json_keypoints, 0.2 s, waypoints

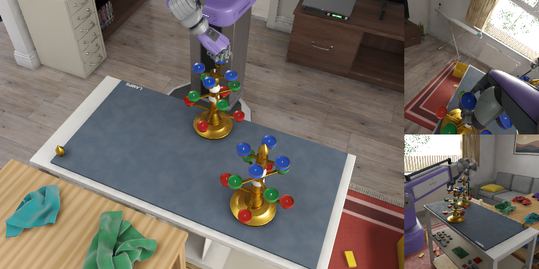R 458 363 297, -19 -2 -98, -8 100 -1, 17, tips 15 20 122, 15 71 123, 7 32 70, -8 29 64, -17 31 57. Base. Camera 1416 889 1163, -55 -35 -76, -53 85 0
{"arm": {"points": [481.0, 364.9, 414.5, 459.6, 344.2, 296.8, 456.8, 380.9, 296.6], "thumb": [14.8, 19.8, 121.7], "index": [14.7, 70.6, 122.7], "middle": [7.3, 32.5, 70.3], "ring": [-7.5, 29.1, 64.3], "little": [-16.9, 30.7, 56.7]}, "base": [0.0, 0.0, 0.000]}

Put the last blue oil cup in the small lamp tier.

{"arm": {"points": [480.9, 364.6, 406.1, 458.8, 351.1, 288.5, 457.1, 372.9, 288.3], "thumb": [15.8, 35.5, 117.8], "index": [16.9, 55.6, 120.4], "middle": [7.2, 32.4, 70.6], "ring": [-8.0, 29.2, 63.3], "little": [-16.1, 30.8, 57.0]}, "base": [-0.1, 0.2, 0.000]}
